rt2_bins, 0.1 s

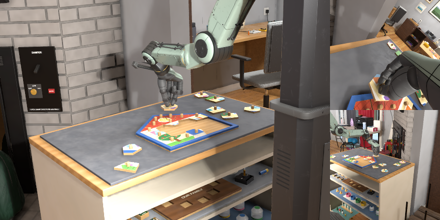R 704 -60 75, 1 0 -100, 44 -90 0, 2, tips 19 45 149, 31 66 151, 8 67 150, -13 49 76. Base. Camera -801 851 615, 82 -48 -31, -52 -85 -5

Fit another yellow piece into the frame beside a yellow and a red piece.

0 123 128 128 129 128 114 255 128 128 128 128 128 128 128 128 128 128 128 128 128 128 128
